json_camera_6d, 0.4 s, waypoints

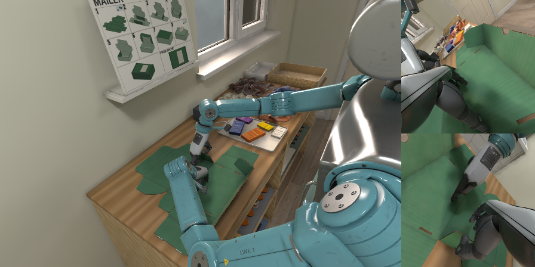R 9 102 953, 19 58 80, -65 68 -34, 21, tips 17 23 104, 16 75 108, 6 43 74. L 0 214 863, 4 81 58, -43 54 -72, 65, tips 15 8 124, 15 -101 125, 6 -44 74. Base. Camera 686, -6 -81 -58
{"right": {"position": [0.009, 0.102, 0.953], "rotation": [0.734, 0.455, -0.504, -0.653, 0.679, -0.336], "gripper": 0.021, "thumb": [0.017, 0.023, 0.104], "index": [0.016, 0.075, 0.108], "middle": [0.006, 0.043, 0.074]}, "left": {"position": [0.000, 0.214, 0.863], "rotation": [0.904, 0.217, -0.369, -0.426, 0.544, -0.723], "gripper": 0.065, "thumb": [0.015, 0.008, 0.124], "index": [0.015, -0.101, 0.125], "middle": [0.006, -0.044, 0.074]}, "base": [0.000, 0.000, 0.000]}

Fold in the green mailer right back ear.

{"right": {"position": [-0.008, 0.144, 0.949], "rotation": [0.726, 0.431, -0.536, -0.685, 0.521, -0.509], "gripper": 0.026, "thumb": [0.017, 0.018, 0.107], "index": [0.016, 0.075, 0.108], "middle": [0.006, 0.043, 0.075]}, "left": {"position": [0.001, 0.228, 0.869], "rotation": [0.902, 0.211, -0.377, -0.429, 0.542, -0.723], "gripper": 0.050, "thumb": [0.016, -0.007, 0.127], "index": [0.016, -0.090, 0.128], "middle": [0.006, -0.044, 0.074]}, "base": [0.000, 0.000, 0.000]}
